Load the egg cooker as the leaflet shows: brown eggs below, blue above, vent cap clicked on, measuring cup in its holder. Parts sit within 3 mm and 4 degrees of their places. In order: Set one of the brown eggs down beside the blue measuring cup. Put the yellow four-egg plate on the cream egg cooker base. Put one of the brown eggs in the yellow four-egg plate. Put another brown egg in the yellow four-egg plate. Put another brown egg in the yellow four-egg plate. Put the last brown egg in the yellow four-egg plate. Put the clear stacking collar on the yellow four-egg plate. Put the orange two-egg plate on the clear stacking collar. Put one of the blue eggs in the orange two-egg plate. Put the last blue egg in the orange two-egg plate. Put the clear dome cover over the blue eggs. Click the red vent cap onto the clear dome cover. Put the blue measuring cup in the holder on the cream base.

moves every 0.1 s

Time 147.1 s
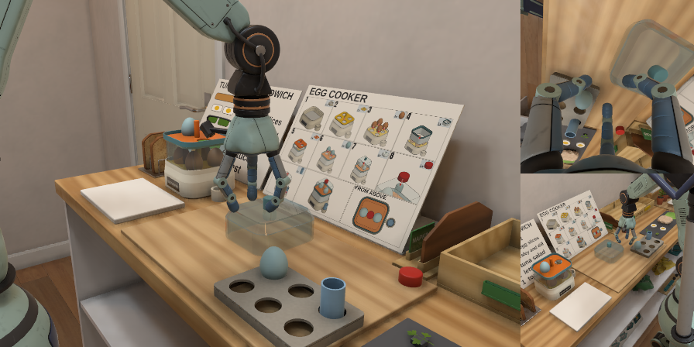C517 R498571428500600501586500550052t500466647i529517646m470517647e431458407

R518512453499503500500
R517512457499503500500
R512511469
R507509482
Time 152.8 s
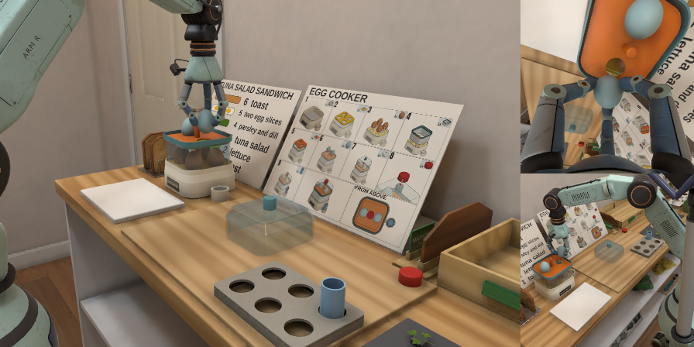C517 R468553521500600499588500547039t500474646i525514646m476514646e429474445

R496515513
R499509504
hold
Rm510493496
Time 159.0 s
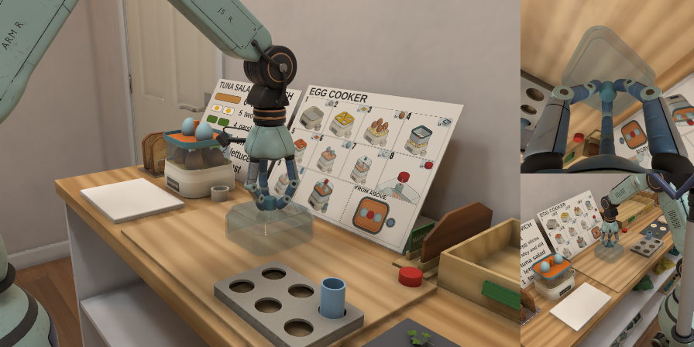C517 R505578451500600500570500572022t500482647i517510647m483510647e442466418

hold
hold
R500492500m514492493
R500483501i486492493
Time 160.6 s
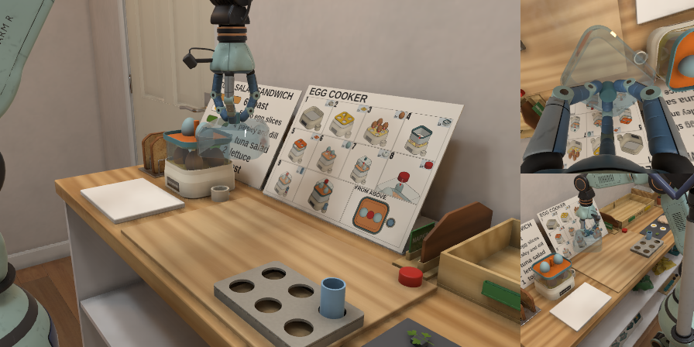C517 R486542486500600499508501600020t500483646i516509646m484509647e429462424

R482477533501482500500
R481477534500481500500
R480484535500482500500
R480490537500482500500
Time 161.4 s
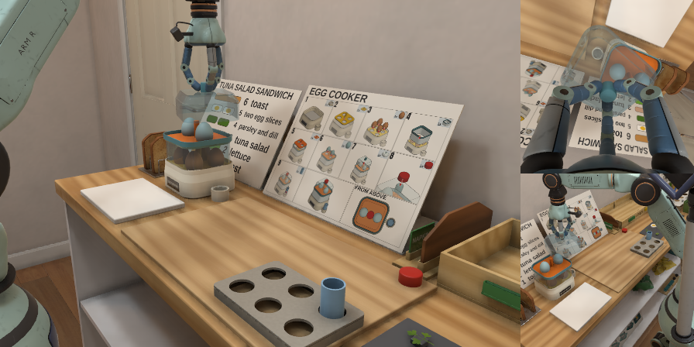C517 R469531519500600500454500589020t500483646i516509646m484509647e428471442

R480499537500482500500
R482501532501484500500
R488505521501488500500
R495507509501492500500
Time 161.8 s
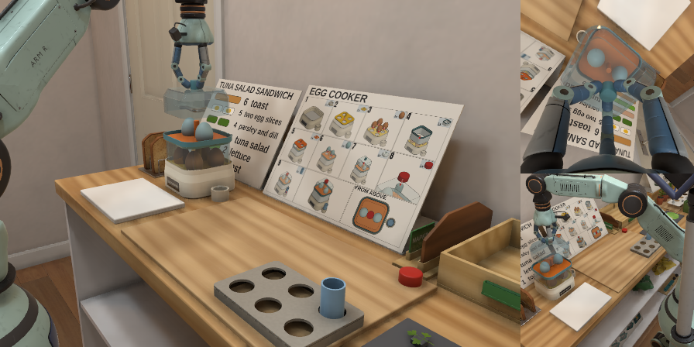C517 R461532532500600499434501575020t500483646i516509646m484509647e427480453

R499505502
R500501500
hold
hold
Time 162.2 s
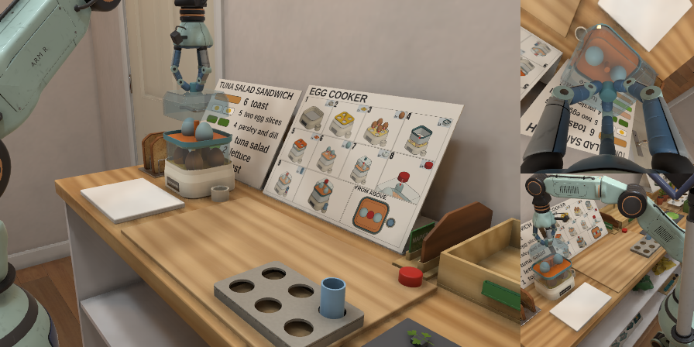C517 R461533533500600500432500573020t500483646i516509646m484509647e427480453

hold
R501507499500501500500i480490489m519489489
R501514499500502500500
R501521500
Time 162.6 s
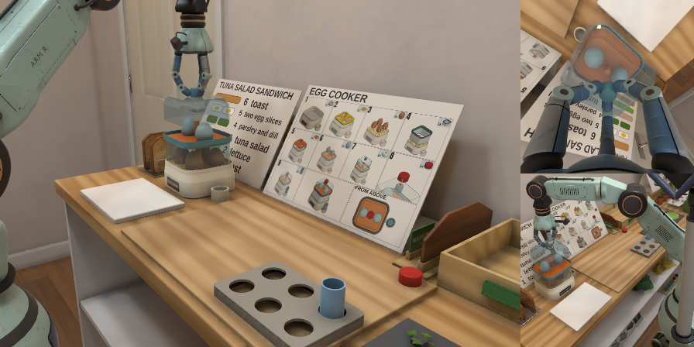C517 R461537533500600500433500574020t500483646i516510646m484509647e427480453

R501525500
R500521499
R500514499
R500509500
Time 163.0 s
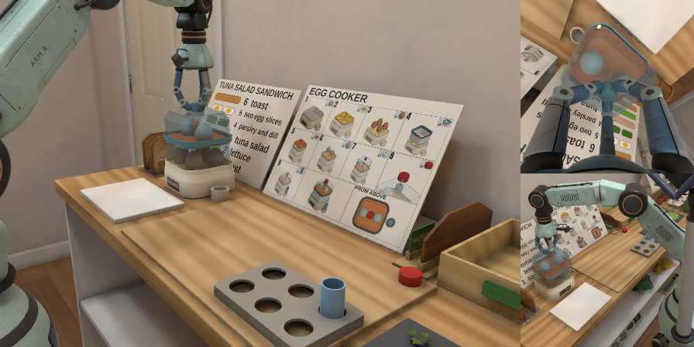C517 R461546532500600500433500574020t500483646i516510646m484509647e427479453

R500508500t500511495i485492492m515492492
Rt500504499i495497498m505497498
R500501500t500499500i501500500m499500500
Rt500497500i503502500m498501500
Rt500495500i504502500m496502500
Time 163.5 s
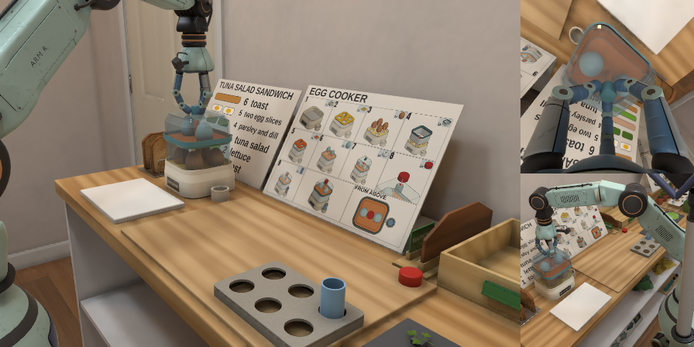C517 R461547533500600500433500574024t500481647i518511647m482510647e427480453

Rt500492500i506503500m494503500
Ri504502500m494503500
Rt500494500i502501500m495503500
hold
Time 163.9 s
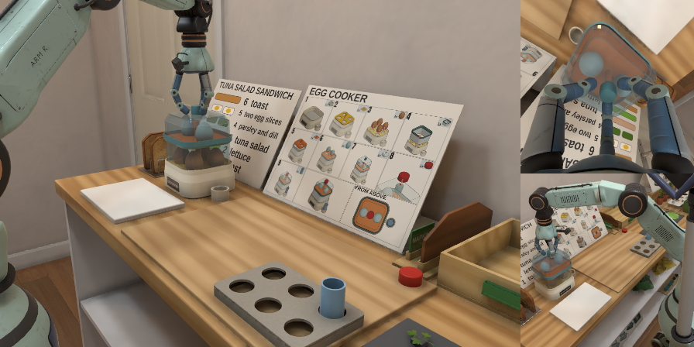C517 R461547533500600500433500574037t500474646i522513646m477513647e427480453

Rm500500499
Ri499499500
Rt500504499i495497498m506497498
Rt500508498i491495497m510494497
R500499500t500510497i489494495m512493496
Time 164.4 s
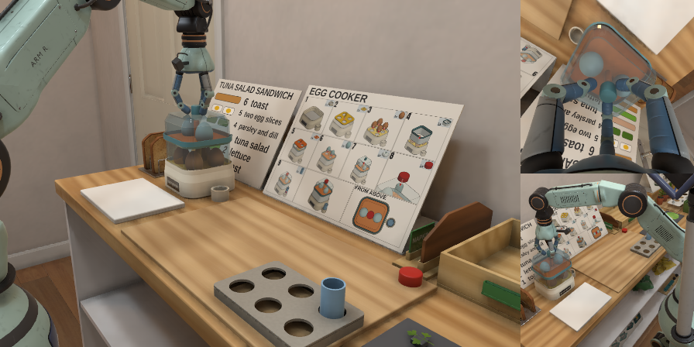C517 R461547533500600500433500574029t500476645i518511645m481511645e427480453

R500492500t500498501i504503502m497502502
R501488499i507504503m494504503
R500492499t500494503i508505503m493505503
R500498500t500498501i503502501m497502501
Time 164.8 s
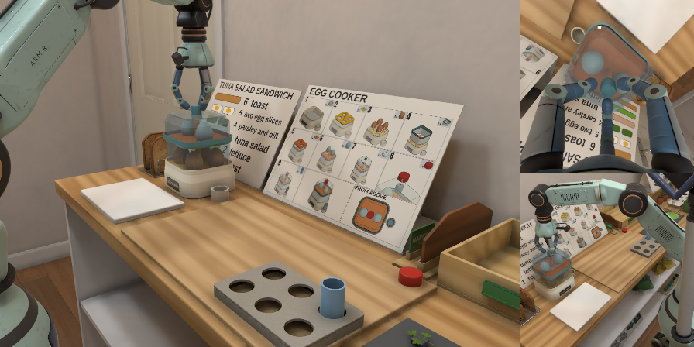C517 R462544532500600500433500574036t500474647i523513647m478513647e427479452

hold
R500500500i499499499
R501495499
R502488497t500498500i501500500m499501500
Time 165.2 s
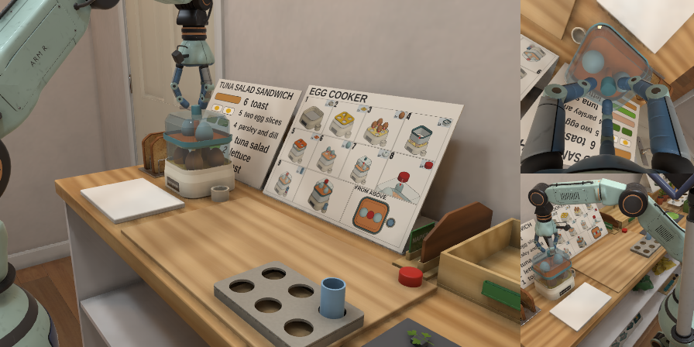C517 R462543532500600500433500574037t500474647i523513646m477513647e427479452

R510488487500499500500t500495500i504503500m496502500
R520492475500498500500
R528499466500497499500i503502500
R532505462500497499500
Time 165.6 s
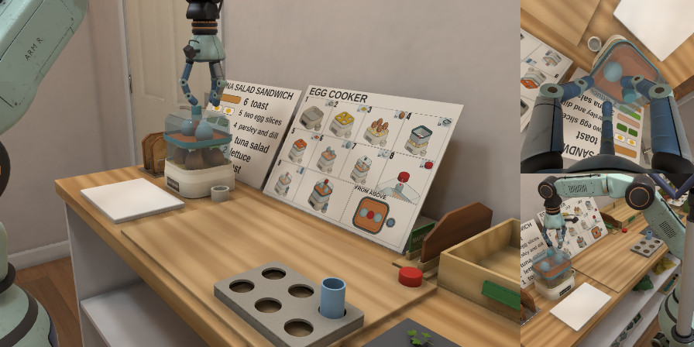C517 R471541521501600501430500572046t500469647i526516647m473515647e429474445

R532511460500497499500
R532514461499497499500
R532515461499497499500
R532516461499497499500
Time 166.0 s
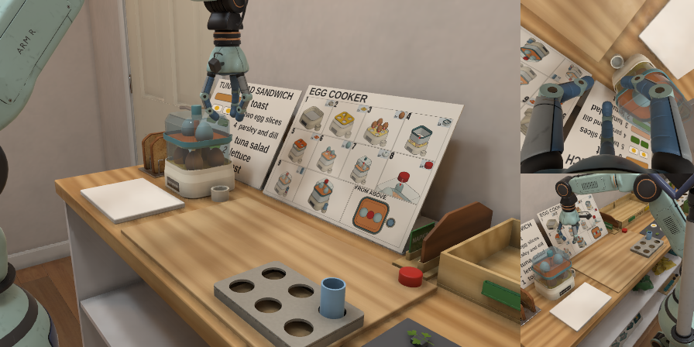C517 R485547503501600500427501568046t500469647i527516647m473515647e433469436

R532516461500497499500
R532516461500497499500
R532516460499497499500
R532516460499497499500
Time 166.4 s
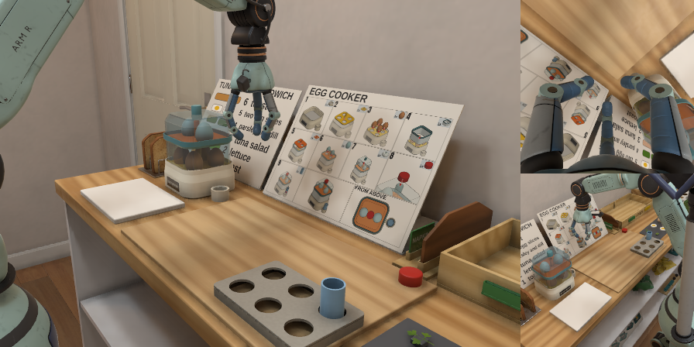C517 R499554486502600500424501565046t500469647i527516647m473515647e437468429

R532516461500497498500
R532516460500497498500
R531516461499497499500
R533517460499497499500
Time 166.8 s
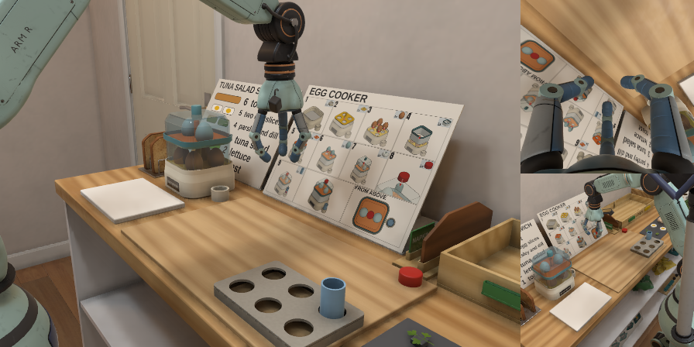C517 R513561469503600501421502561046t500469647i527516647m473515647e443468424

R532516461499497499500
R532516461499497499500
R532516461499497498500
R532516461500497498500
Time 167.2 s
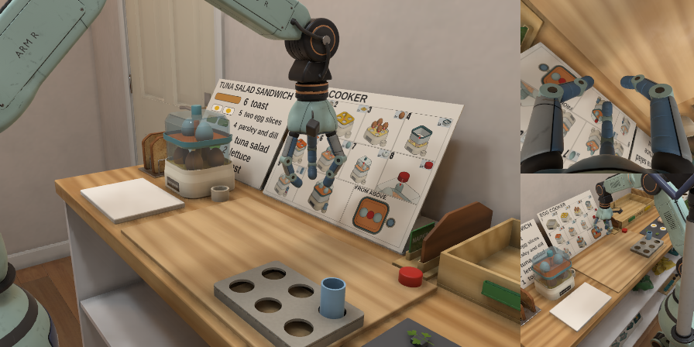C517 R528568451504600500418503557046t500469647i527516647m473515647e451472419

R532516461500497499500
R532517460499497499500
R532517460499497498500
R532516461500497498500
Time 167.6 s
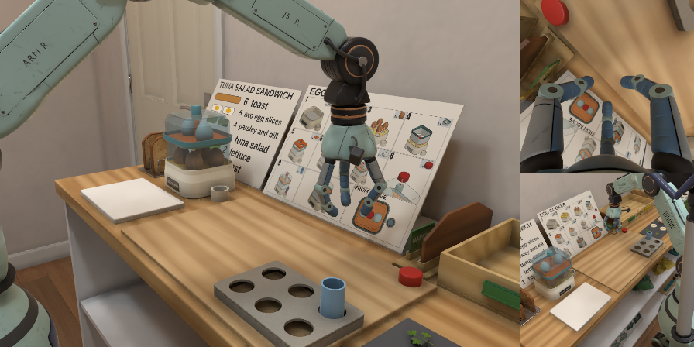C517 R542575434505600501415504553046t500469647i527516647m473515647e460478414

R532515461500497499500
R532516460499497499500
R531516462499497499500
R529515465499497498500
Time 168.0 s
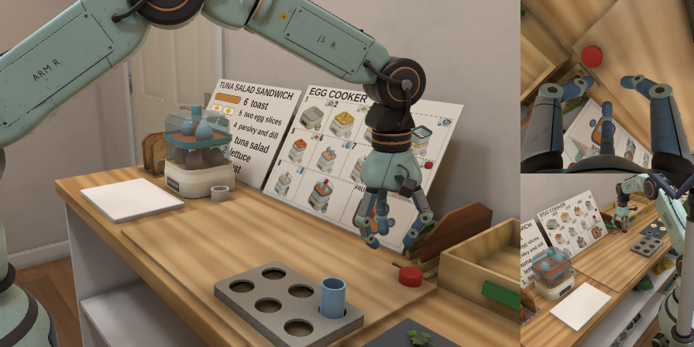C517 R556582417506600500413505549046t500469647i527516647m473515647e470487407

R523512472
R515508481500498499500
R508504490
hold
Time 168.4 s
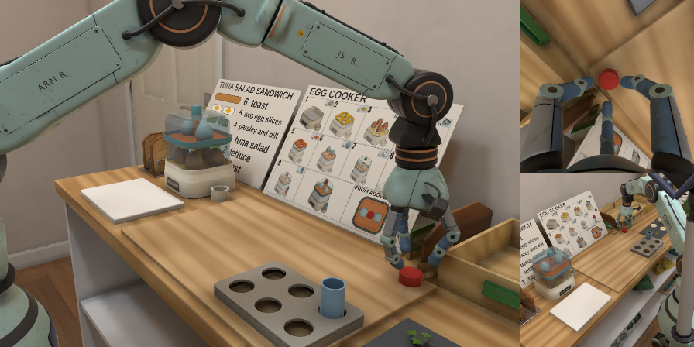C517 R562585410507600501412506547046t500469647i527516647m473515647e476494403

R500500500
hold
hold
R500503499
R499508499
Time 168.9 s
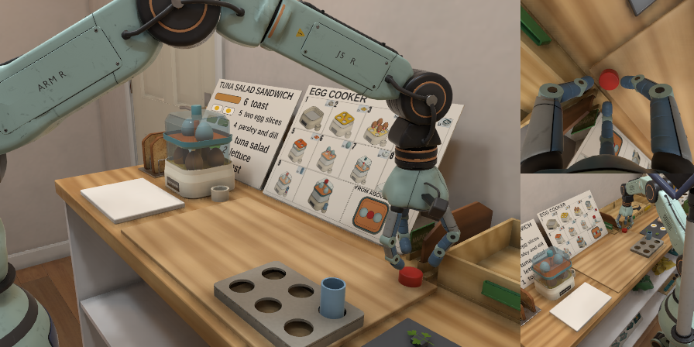C517 R561586410507600500412506547046t500469647i527516647m473515647e476494403

R499514499
R500518499
R500515500
R499510500
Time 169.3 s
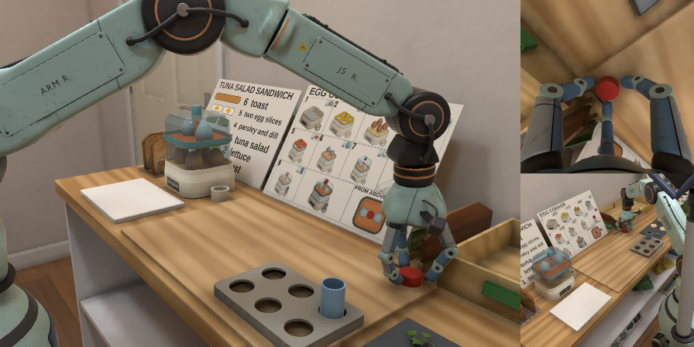C517 R561592409507600500412506547046t500469647i527516647m473515647e477496403

R499505500
R500502500
Rt500506499i496498500m505497499
Rt500506500
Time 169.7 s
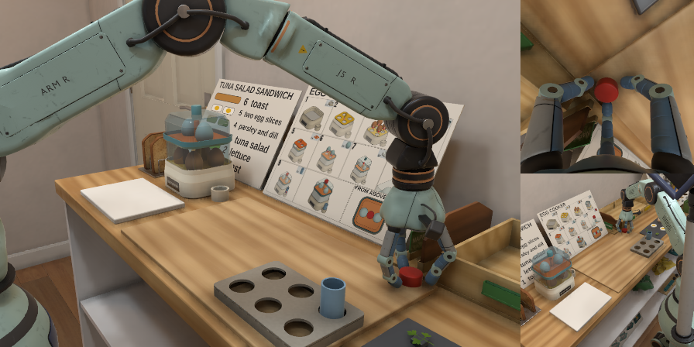C517 R561593409507600500412506547044t500470647i526515646m474515647e477497403

Rt500505500m505497500
Rt500505500i496498500m504498500
Rt500505500i497498500m504498500
Rt500501500i499499501m501500500
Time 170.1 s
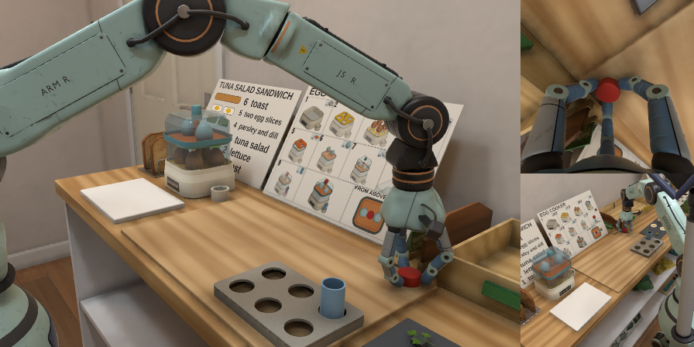C517 R561593409507600500412506547034t500476647i523513646m479513647e477497403

Rt500508496i490494496m511493495
Rt500517492i479488489m522487488
Rt500523488i471483482m529483481
R500499500i472484483
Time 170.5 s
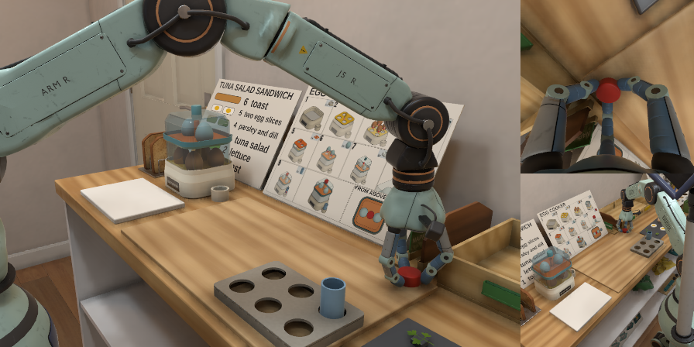C517 R561594409507600500412506547030t500478646i521512646m481512646e477497403

R500492500m527484483
R499484502
R493474509500501500500
R484468519500502500500
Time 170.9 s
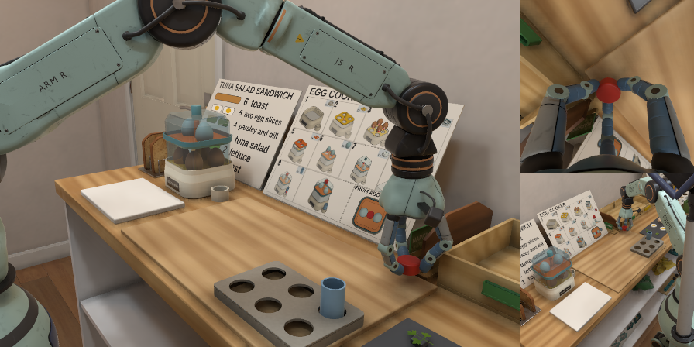C517 R560587411507600500412506547030t500478646i521512646m481512646e475493404

R476472530500502500500
R470480538500503500500
R467483542500503501500
R466484542500503501500
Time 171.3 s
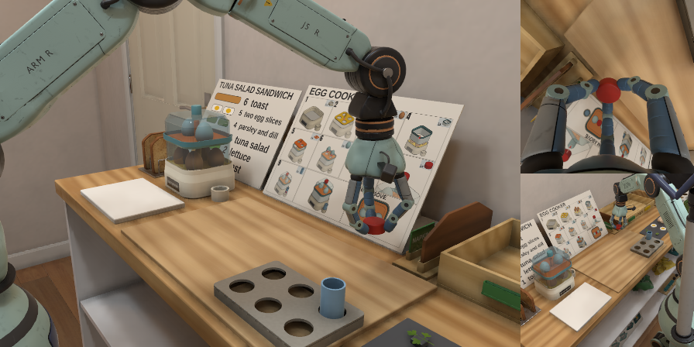C517 R547577426508600500414507551030t500478646i521512646m481512646e464481410

R467484541500503501500
R467484541500503501500
R467484540500503501500
R467483541
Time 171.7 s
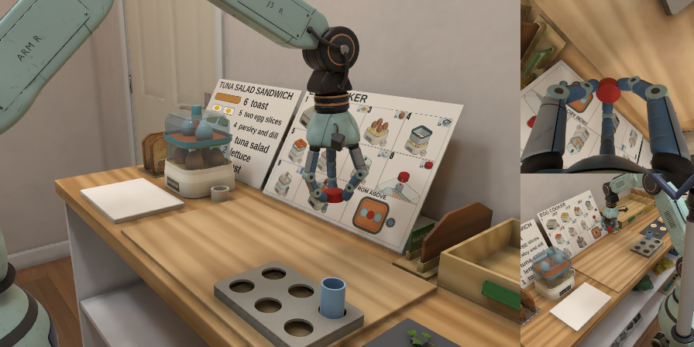C517 R533570444507600499417507555030t500478646i521512646m481512646e454473417

R467484541501502501500
R467484540501503501500
R467484540500503501500
R467484541500503500500
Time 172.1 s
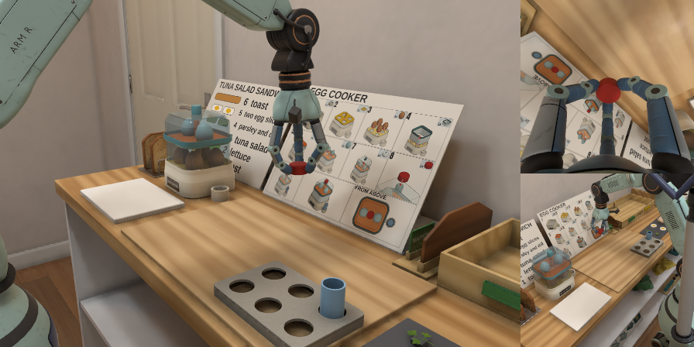C517 R518563462507600499419507558030t500478646i521512646m481512646e444468421

R467485541501503501500
R467484541501503501500
R468484540500503501500
R467483541500503501500i472485483m526483483
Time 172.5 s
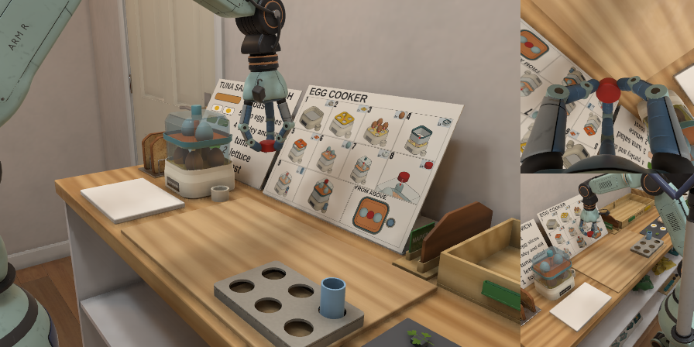C517 R504556480507600499422506562030t500478646i521512646m481512646e437466426

R466483542500503500500
R467484541501503500500
R467485541501502501500
R467484541500502501500
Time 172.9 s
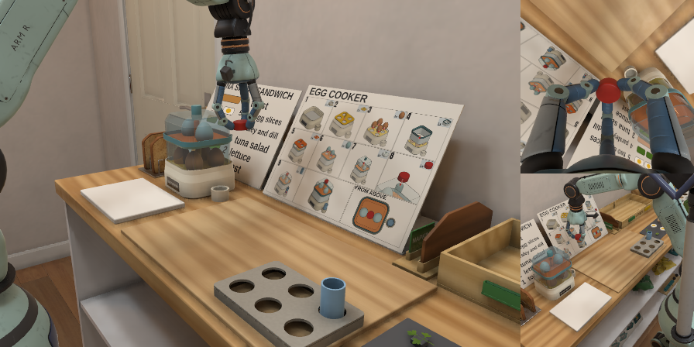C517 R489548498507600498425507565030t500478646i521512646m481511646e432467432

R466484541500503501500
R466484541501503501500
R467484542501503500500
R468485541500503500500
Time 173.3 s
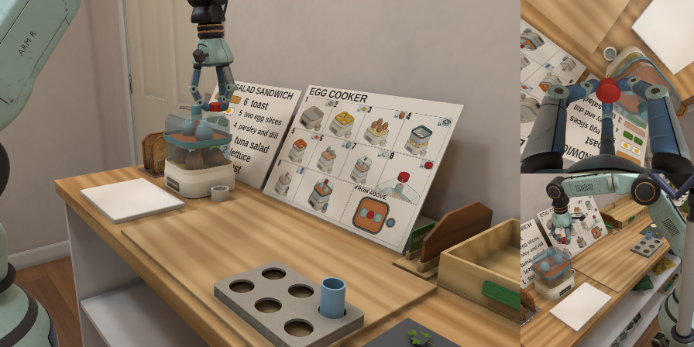C517 R475541516507600498428507569030t500478646i521512646m481511646e429471441

R467487540500503501500
R469489537501502501500
R478497526501502500500
R488504515500502500500
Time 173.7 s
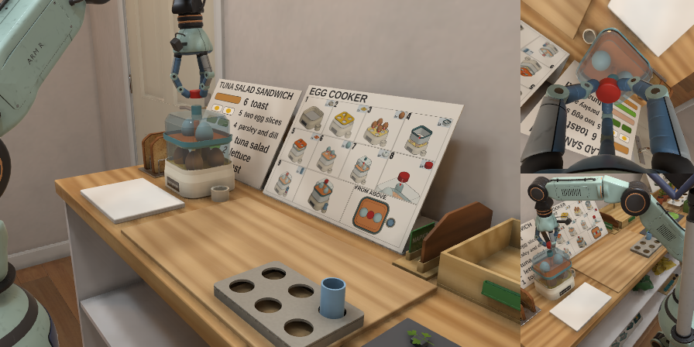C517 R462537531507600498430506572030t500478646i521513646m481511646e425478452

R496505507
hold
hold
hold
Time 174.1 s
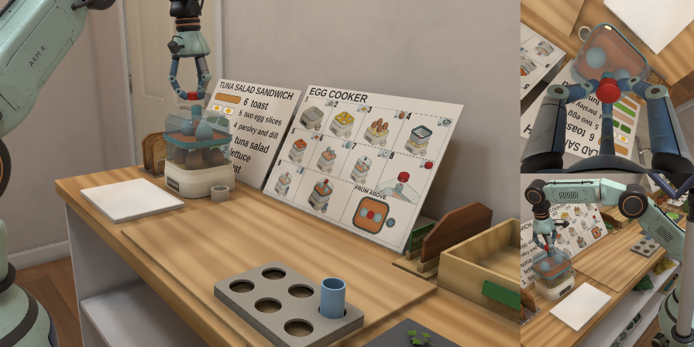C517 R461538533507600498431506572030t500478646i521513646m481511646e425479454

hold
R502505499500500501500
R503509499500500502500
R503510499500500502500
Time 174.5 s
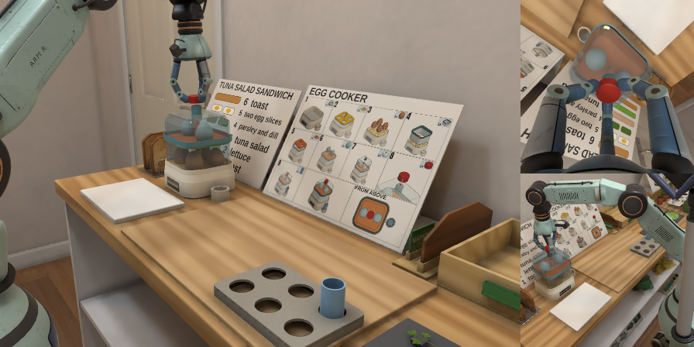C517 R462541533505600498431505572030t500478646i521513646m481511646e426480453

R502510500
R501509500499500501500
R500508500
R500506500500500500500
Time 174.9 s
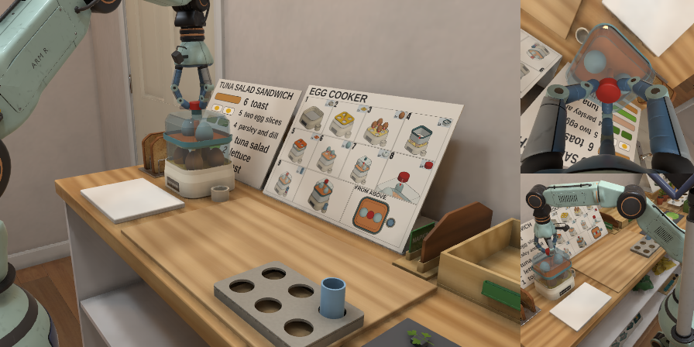C517 R462545533504600497431505572030t500478646i521513646m481511646e427481454

R500505499
R500504500
R500506500
R500507500
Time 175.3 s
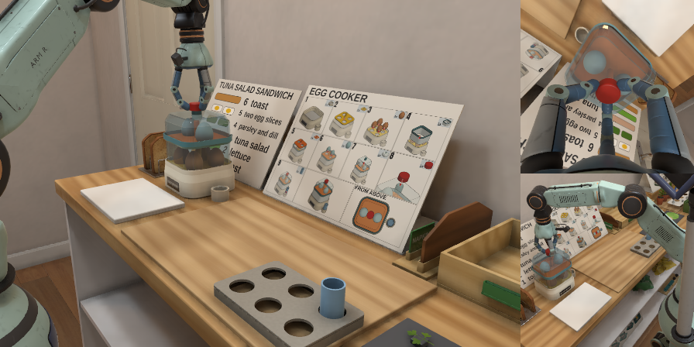C517 R462545532504600498431505572030t500479646i521513645m480511646e427480454

R500508500
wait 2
R501503500
R501501500t500516493i479488489m521488489
R501501500t500506498i492496497m508496497
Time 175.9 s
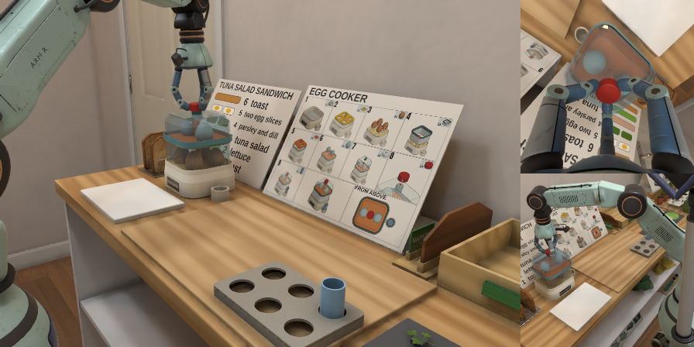C517 R462545533504600497431505572030t500478646i521513645m481511646e427480454

Rt500499500i501500500m499500500
R500501500t500497500i502501500m497501500
Rt500495500i503502500m496502500
Rt500493500i505503500m494503500
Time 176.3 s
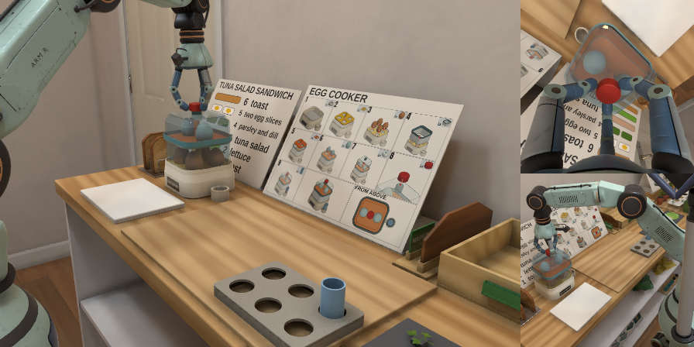C517 R462545533504600497431505572038t500474646i524515646m477513646e427480454

hold
Ri502500501
Rt500499501
hold
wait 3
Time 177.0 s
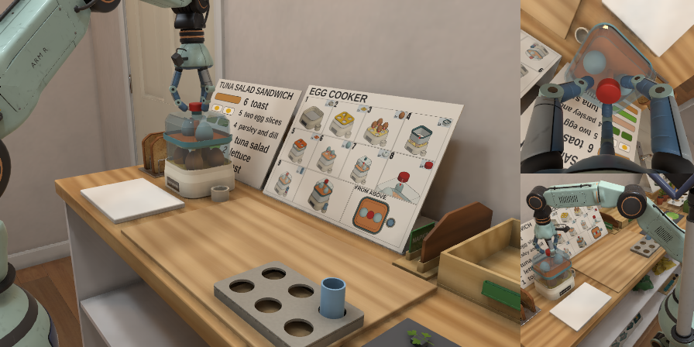C517 R462545533504600497431505572046t500469647i527515647m473516646e427480454

R501492499
R502484496t500501500i499500500
R506480486m501499500
R511481473501500501500
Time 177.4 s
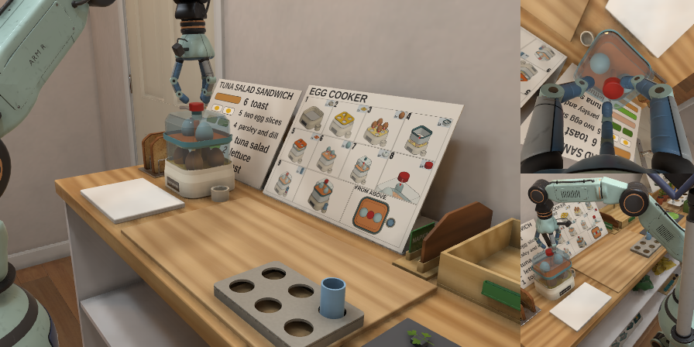C517 R464539528504600497431505572045t500470647i526515647m473515646e427478452

R517489460502500502500
R520501452502500502500
R521507450502500502500
R521511451501501502500
